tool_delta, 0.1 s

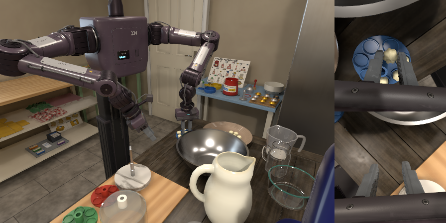R -63 464 755, 51 85 13, 25 0 -97, 35. L 97 561 955, 1 100 0, -99 0 -16, 22. Base. Camera 618, 0 43 90, 100 0 0

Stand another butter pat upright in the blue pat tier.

R500500500 L500500507500500500499 B500500500
